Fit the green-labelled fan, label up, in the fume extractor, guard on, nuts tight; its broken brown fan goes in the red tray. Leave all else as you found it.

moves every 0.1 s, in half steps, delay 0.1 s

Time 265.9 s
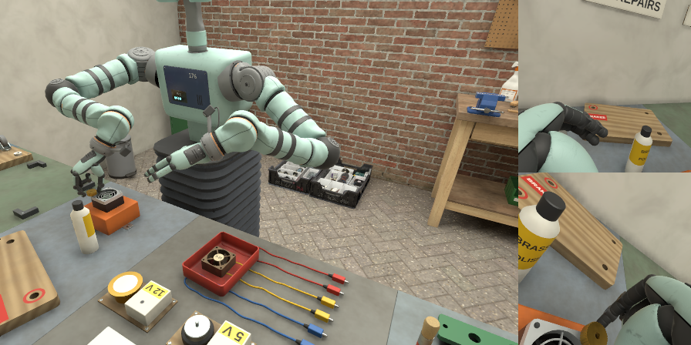C528 R391611436500600500416500446018t510518604i513559605m505537554e352560496 L449582414429557541550499587073t513504605i518418606m504418605e550586453

R501496503m500500505
R502492501m500500504
R503484499t501499501i500502501m500499503
R499476504500494500500m500500502
R497470512500486500500i500501500
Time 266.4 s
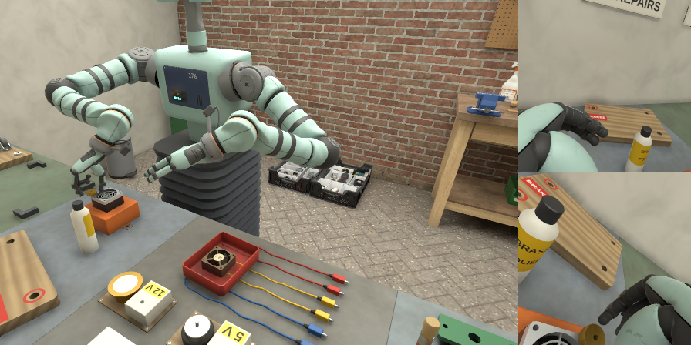C528 R391610436500600500416500446024t512514604i513564605m505537561e353559495 L449582415429557541550499587073t513504605i518418606m504418605e550586453

R490476525500470500500
R484484538501452498500
R480492547501436498500
R479500553500426500500
R478504558500422500500
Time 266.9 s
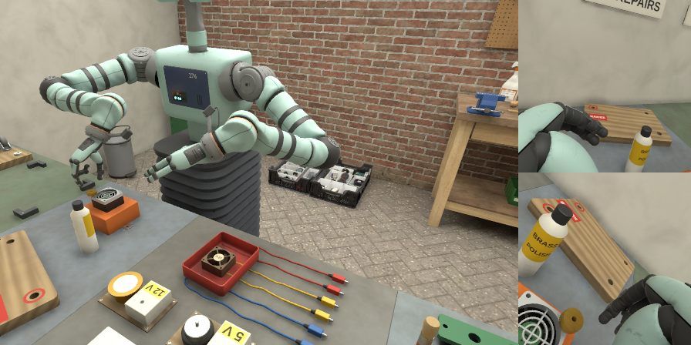C528 R388605443500600500440500420025t513514605i513565605m505537562e341560506 L449582414429557541550499587073t513504605i518418606m504418605e550586453

R478504558500422500500
R480510554500422500500
R481518550501422498500
R482534545501422498500
R483548539501424498500
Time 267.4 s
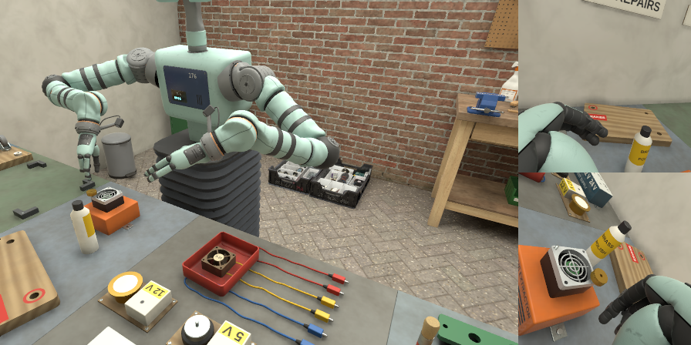C528 R383608457500600500510500401025t513514605i513565605m505537562e327563533 L449582415429557541550500587073t513504605i518418606m504418605e550586453

R489556531501436498500
R491556520500450500500
R494546513500468500500
R497530508500484500500
R501516506500494500500
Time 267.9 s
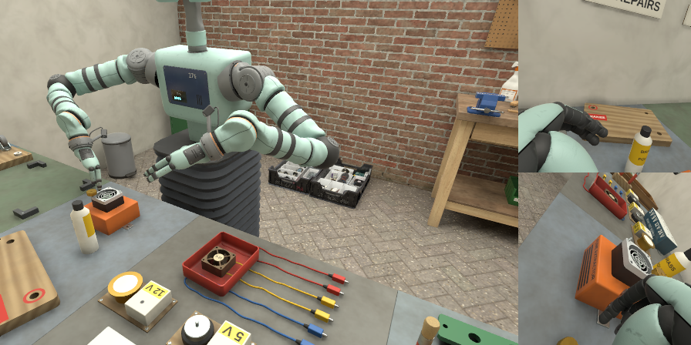C528 R380623464500600500559500419025t513514605i513565605m505537562e325565542 L449582415429557541550499587073t513504605i518418606m504418605e550586453

hold
hold
R499502502t500502500i500498500
R499510502t500504500i500497500
R501516503t501509499i501492499m500500498
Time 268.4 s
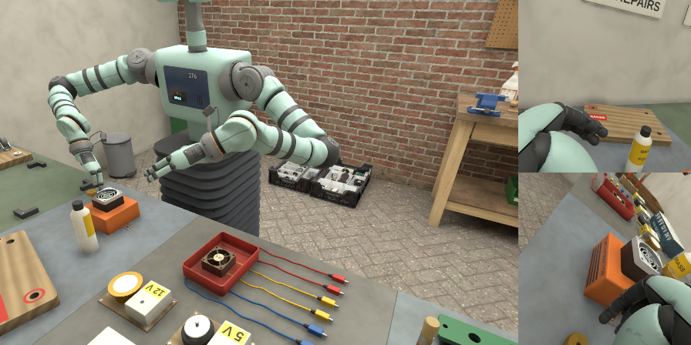C528 R380625465500600500561500421024t513514605i513565605m505537562e326567542 L449582415429557541550499587073t513504605i518418606m504418605e550586453

R501522503t500502500i500498500m500499500
R499524502t500499500i500501500m500500501
R499520502t499501500i499499500m500500501
R501512503t500504500i500496500
R501506503t500505500i500496500
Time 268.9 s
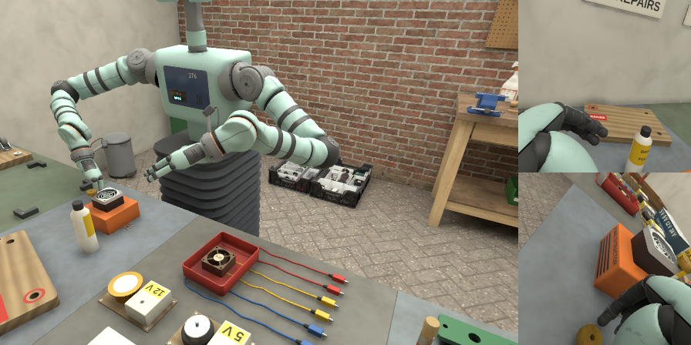C528 R380632465500600500561500421019t513518605i513561605m505537562e327570542 L449582415429557541550499587073t513504605i518418606m504418605e550586453

R499502502t500505500i500496500
Rt500504500i500496500
Rt500501500i500499500
Rt500505499i501495499m500500499
Rt501510497i502490497m500500497
R501492503t501513496i502487496
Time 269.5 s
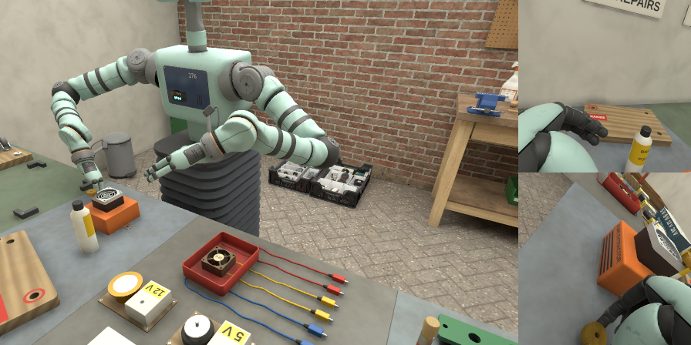C528 R380633465500600500561500421012t513523605i513557605m505537562e327571543 L449582415429557541550499587073t513504605i518418606m504418605e550586453

R501484503m500500497
R502472501500498500500t501513496i501487496m500500497
R503460499500494500500
R506452499500480500500m500500497
R508450496500464500500
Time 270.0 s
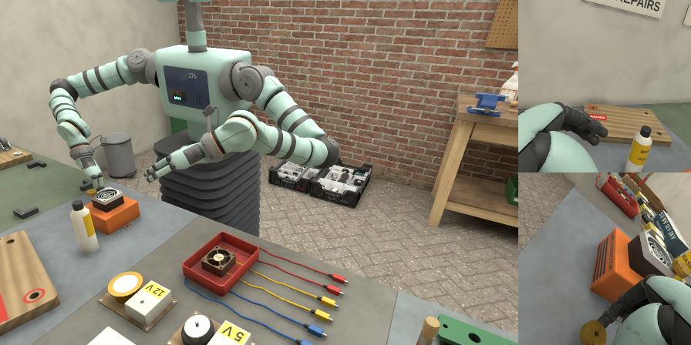C528 R380627465500600500563500422009t513524604i513556605m505537557e326568542 L449582415429557541550499587073t513504605i518418606m504418605e550586453

R511450491500446500500
R515452488500432500500m500500498
R518450488500426500500
R521450487500424500500
R523454484501426498500m500501498
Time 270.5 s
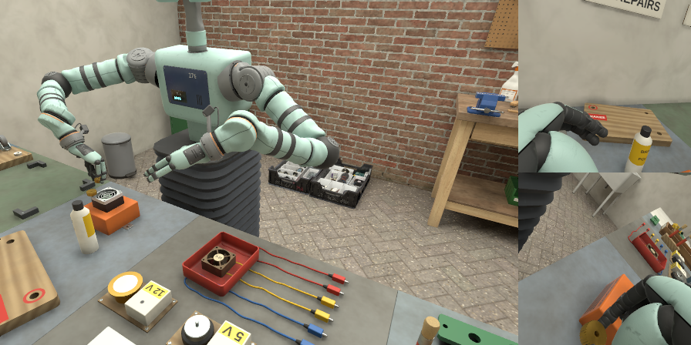C528 R383615462499600500594501465009t513524604i513556605m505537554e327561531 L449582415429557541550499587073t513504605i518418606m504418605e550586453

R529458478501432498500
R543468469500450500500
R554480459500468500500
R561492452500480500500
R563498449499484502500
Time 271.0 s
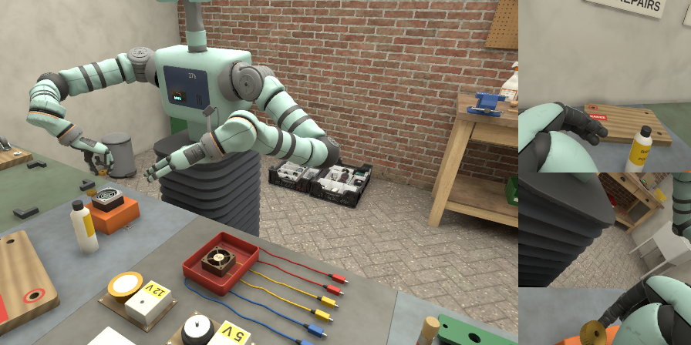C528 R393606453500600500598500518010t513524604i513556605m505538552e337558511 L449582415429557541550499587073t513504605i518418606m504418605e550586453

R556502456497472501500
R544502467498458499500
R530502477498448499500
R519502486499446502500
R512502493499456502500
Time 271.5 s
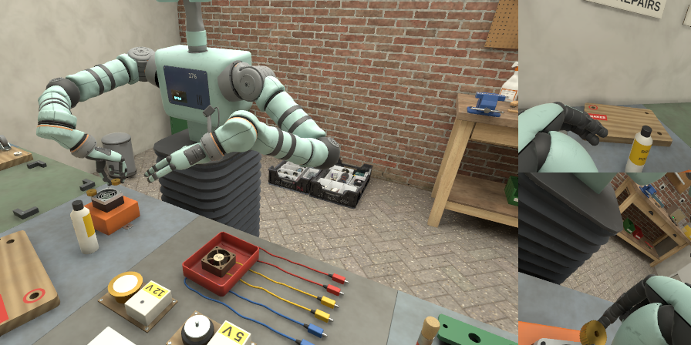C528 R406607442501600500587499549010t513524604i513556605m505538552e356559493 L449582414429557541550499587073t513504605i518418606m504418605e550586453

R507500497497472501500
R502498501500488500500
R501496503500496500500
hold
hold
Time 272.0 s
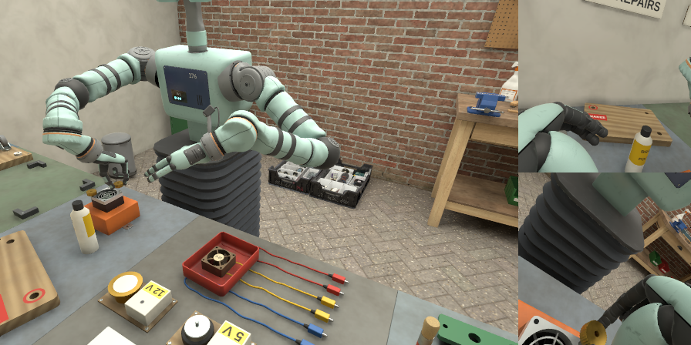C528 R408607440500600500573499569010t513524604i513556605m505538552e364558488 L449582415429557541550499587073t513504605i518418606m504418605e550586453

R498498503
hold
R499498502
hold
R501500503
R502504501t500512497
R500506500
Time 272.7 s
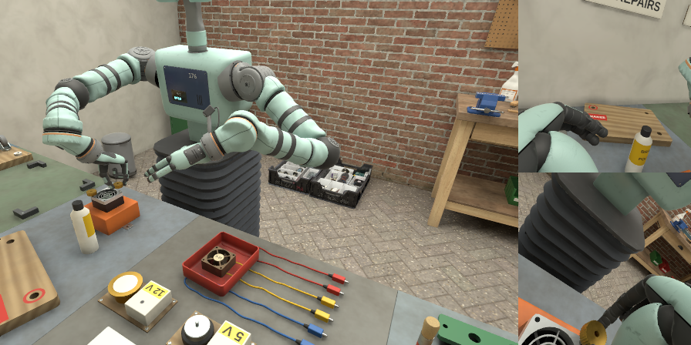C528 R408608440500600500573500568010t513524604i513556605m505538552e365558488 L449582414429557541550499587073t513504605i518418606m504418605e550586453

R501506503
R499506504
R499504504
R501504503
R499502502
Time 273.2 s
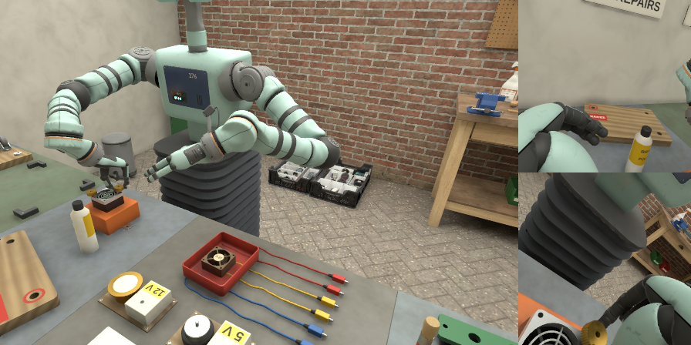C528 R409610440500600500573500568010t512524604i513556605m505538552e365559488 L449582415429557541550499587073t513504605i518418606m504418605e550586453

hold
hold
R498498503499510502500
R497498505499520502500
R497498505500528500500
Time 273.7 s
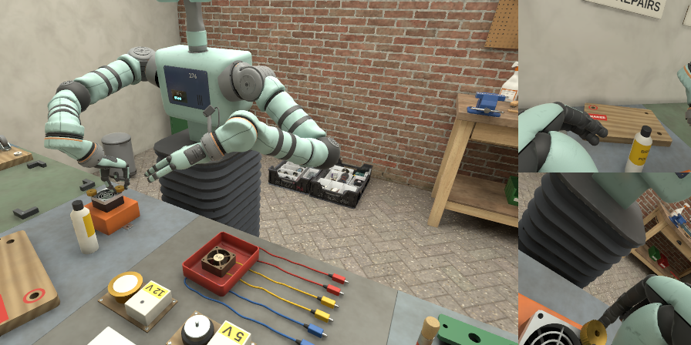C528 R409610440500600500576501565010t512525604i513556605m505538552e365560488 L449582415429557541550499587073t513504605i518418606m504418605e550586453

R498498503500536500500
R498498503498544499500
R498498503498554499500e458504527
R498498503500564500500
R498498503500574500500
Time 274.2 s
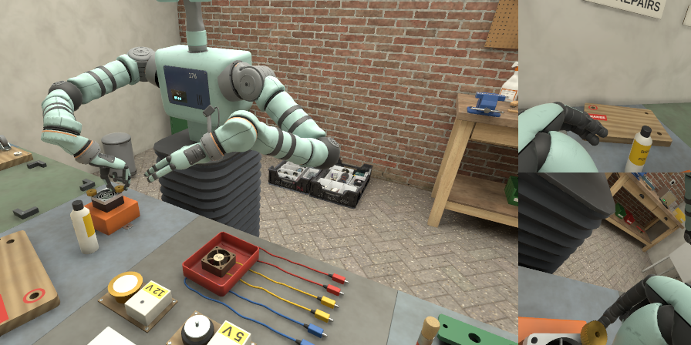C528 R408610440499600500596501528010t511525604i513556605m505538552e355561494 L449582415429557541550500587073t513504605i518418606m504418605e550586453

R499498502498586499500
R499498502498596499500
R498498503499598497500t503512496i502488497
R501498503499598497500
R501498503500598500500
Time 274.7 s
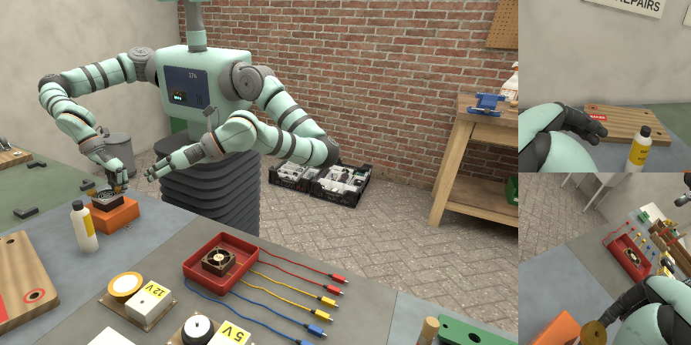C528 R408611440499600500584501446010t512525604i513556605m505538552e342558505 L449582415429557541550500587073t513504605i518418606m504418605e550586453

R501498503500598500500
R501498503498598499500
R502496501498598499500
R502496501499600502500
R502498501499600502500t505514497
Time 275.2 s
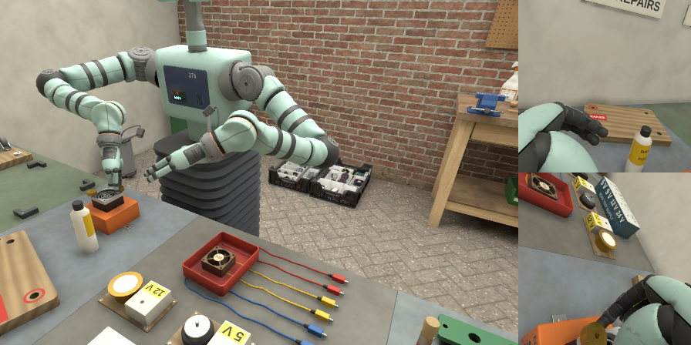C528 R408611440501600501508501400010t511523604i513555605m505538552e342555504 L449582415429557541550499587073t513504605i518418606m504418605e550586453

R503498499499600502500
R501496498501600503500e573476441
R501496498501598503500
R501498498501592503500t505511497i501493498
R500498500501556503500t502504499i500498499
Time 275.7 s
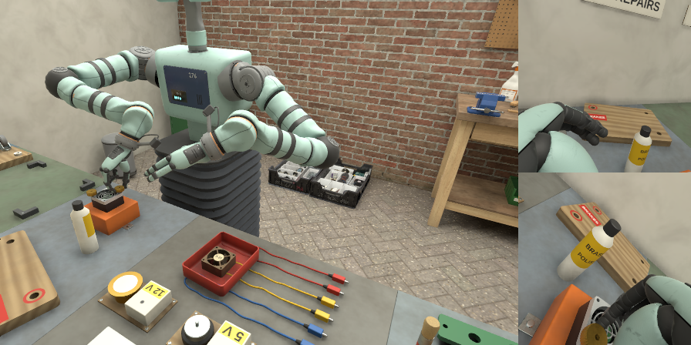C528 R408611440501600500425501434011t510522605i513554605m505538552e358550490 L449582415429558541550500587073t513504605i518418606m504418605e550586453

R500496500501510503500t501500500i500501500
R500498500502458501500t500499500i500501500
R499498502502414501500t500498500i500502500
R497498505500396500500t500498500i500502500
R497498505500390500500t500497500i500503500
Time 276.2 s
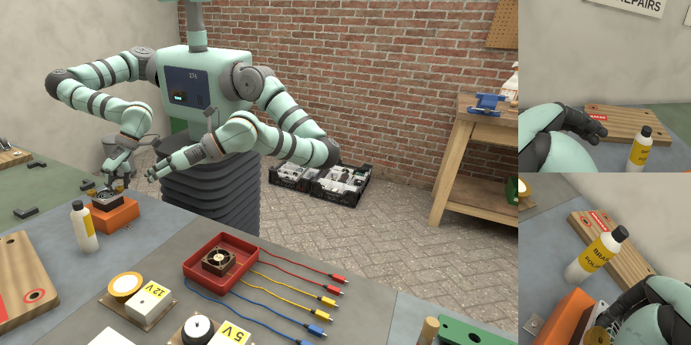C528 R409611440501600501445501416015t510520605i513557605m505538552e357552491 L449582414429557541550499587073t513504605i518418606m504418605e550586453

R498496503499388502500i500501500e434516559
R499496502499388502500t501498500i500502500m500499504
R499498502500388500500t502499500m500498506
R499498502501388498500m500499507
R497496501499392497500i500501501m500500505
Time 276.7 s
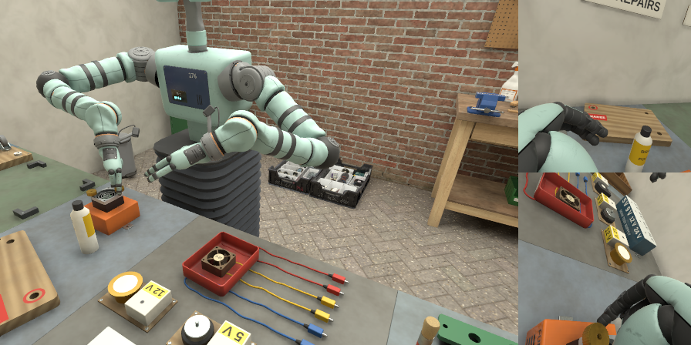C528 R408611441498600501545502411018t512517605i513559605m505536557e341556505 L449582415429557541550500587073t513504605i518418606m504418605e550586453

R497496498499396497500t501500500m500501504
R498496499499392497500i500501500
R502496501501390498500
R501496503501388498500m500500501
R501496503499388497500t500503500i500498500
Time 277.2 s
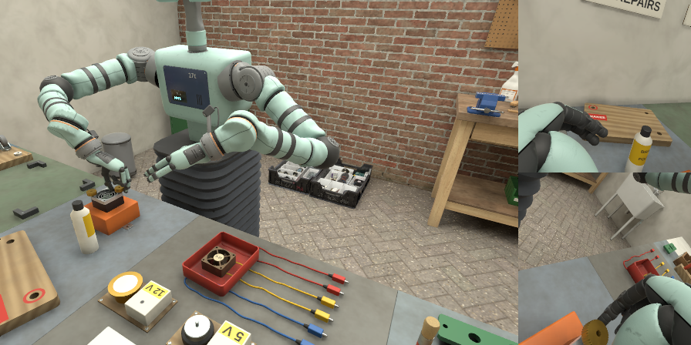C528 R408611440499600500600501491019t513517605i513561605m505537562e345559502 L449582415429557541550499587073t513504605i518418606m504418605e550586453

R501496503498390499500t500506500i500496500
R501496503499394502500
R501496503501432503500t500505500i500496500
R501496503501474503500t500502500i500498500
Rt500506498i500494498m500500499
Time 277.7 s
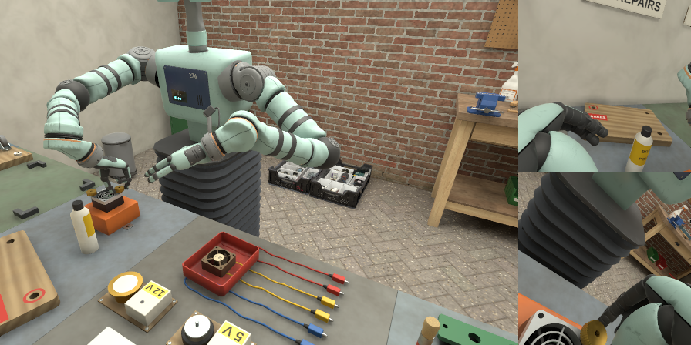C528 R409611440501600500574499567012t513523605i513558605m506537562e364559488 L450582414429557541550499587073t513504605i518418606m504418605e550586453

Rt500508498i501492498m500500497
Rt501504499i501495499
Rt501506499i501493499m500500497
R498496503499520502500t501510497i501489497m500500497
R498498503499564502500t501514496i502485496
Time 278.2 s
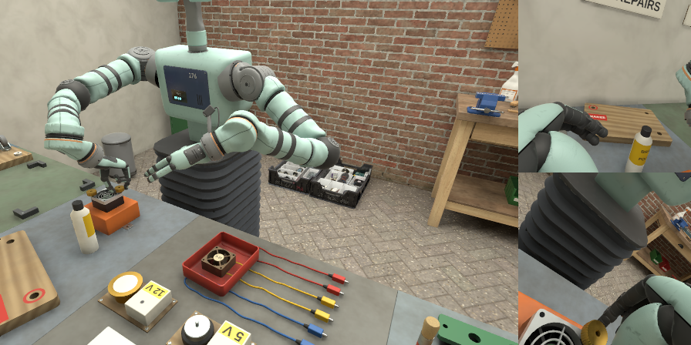C528 R409611440500600500575500566010t513524604i513557605m506537559e365559488 L449582414429557541550499587073t513504605i518418606m504418605e550586453

R497498505498598499500t502516495i502484495m500500497
R497496505498610499500t503518494i503482494e417506560
R498496503498612499500t504520493i503481493m500500498
R498498503498610499500t504521492i504479492m500500498
R498498503498610499500m500500498
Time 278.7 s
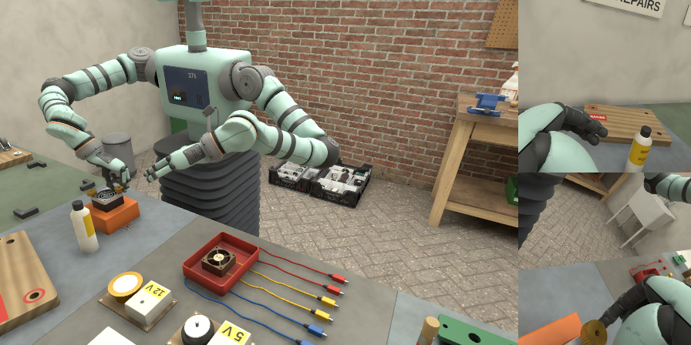C528 R408611440498600500598502480009t512525604i513555605m506537555e347560501 L449582415429557541550499587073t513504605i518418606m504418605e550586453

R499496504499604497500m500501498
R501498506499602497500
R504498505500606500500e503498495
R503496502498608499500
R503496502498612499500t507521492
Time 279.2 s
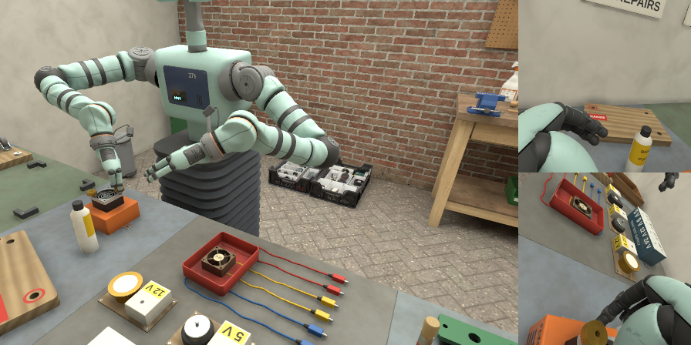C528 R408611440499600502537502407009t509525604i515555605m506538553e341552506 L449582415429557541550499587073t513504605i518418606m504418605e550586453

R503496502497612501500
R504496501497612501500t509522492i501481493
R503496499499612502500e580474435
R503496499501612503500
R504496498499596504500t506515495i501488496
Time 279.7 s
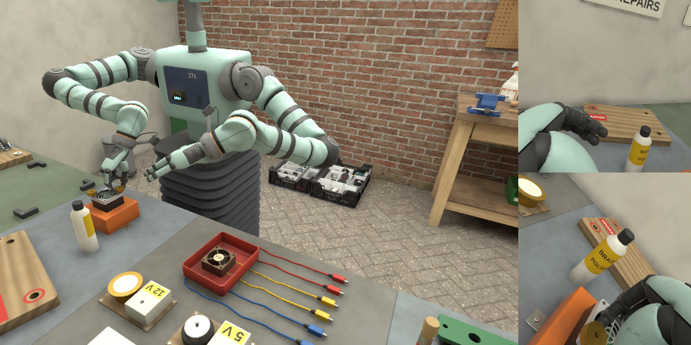C528 R408611441501600501438502422009t510524604i514554605m506538553e354552493 L449582415429558541550500587073t513504605i518418606m504418605e550586453

R502496497498554503500t501504499i501497499
R499496497499502502500t499500500i501500500
R498496499500448500500t500499500i501501500
R499498502500410500500i501502500
R498498503498394499500t501499500i501502500
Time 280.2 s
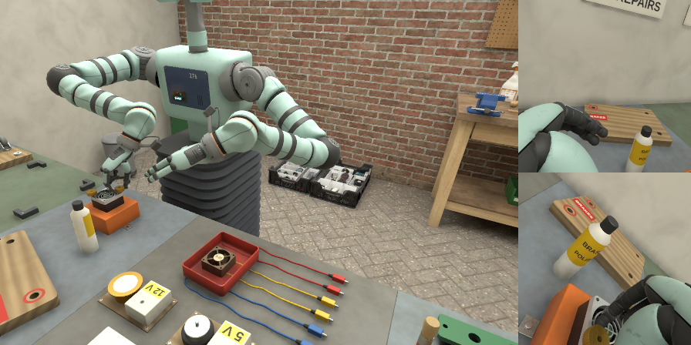C528 R409611440500600501433501426014t509521604i514556605m506538553e361548489 L449582414429557541550499587073t513504605i518418606m504418605e550586453

R498496503498390499500t500498499i500503500
R498496503498388499500i500501500
R499498502498390499500
R499498502500392500500t501498500i499501500m500499504
R499496502500392500500t502498501m500500505
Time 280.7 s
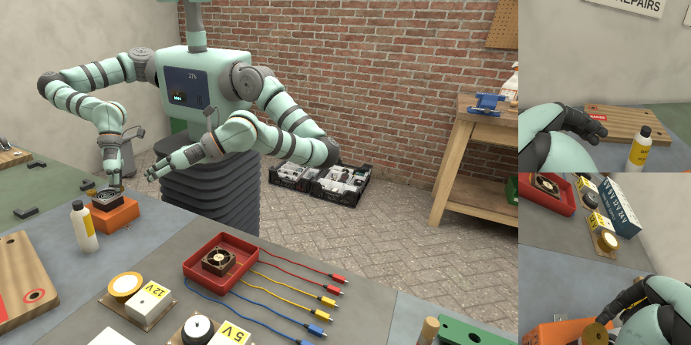C528 R408611440499600501529502404017t509519603i515558605m506538553e342556504 L449582415429557541550500587073t513504605i518418606m504418605e550586453

R497496501499394497500t503499501i499502500m500500505
R498496499499396497500i499502501m500500505
R500496500499394497500m500499504
R502494501499390497500i499501500m500499504
R502496504499388497500
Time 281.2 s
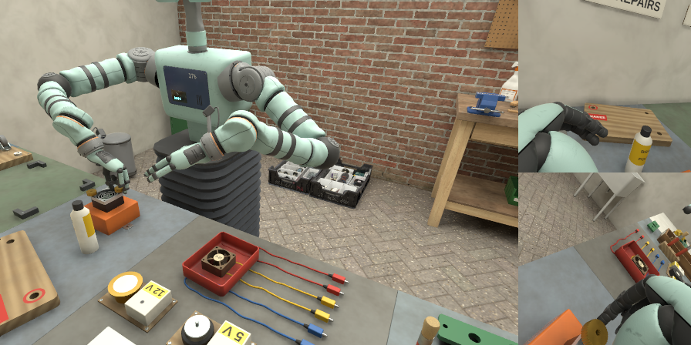C528 R408611440499600500596501473019t512518604i513561606m506537561e343557504 L449582415429557541550499587073t513504605i518418606m504418605e550586453

R502496504501388498500t501503500i500496500
R501496503500390500500t501505500
R501496503499398502500t500505500i500495500
R501496503499436502500t500504500i500499500
R498496503499476502500t499500500i500497500
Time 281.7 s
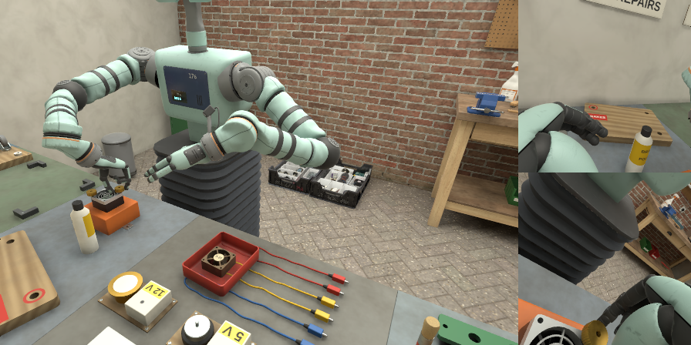C528 R409611440501600500577499564013t513522604i513558606m506536562e362559490 L449582414429557541550499587073t513504605i518418606m504418605e550586453

Rt501505499i501492498m500500499
Rt501511497i502486496m500500497
R499498502501508503500t501510497i502487496
R499498502501546503500t501511497i502486496m500500497
R498498503499588502500t501513496i502484495m500500497e428506543
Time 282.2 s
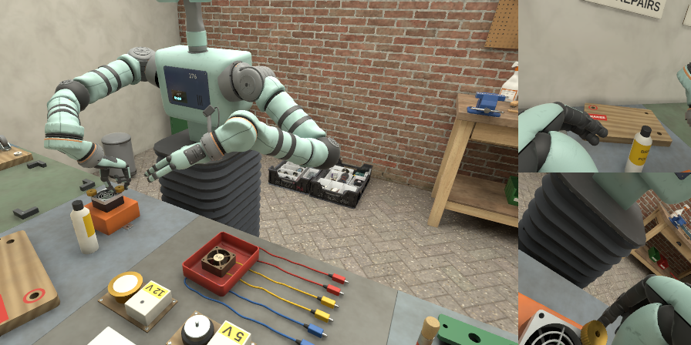C528 R409611440500600500578500563010t513524604i513556605m506536560e364559488 L449582414429557541550499587073t513504605i518418606m504418605e550586453

R495498504500608500500t502515495i502482494
R495498504498612499500t503518494i503481493m500500497
R498496503498612499500t503520493i503479492
R498498503498612499500t503519493m500500497
R499498502498608499500
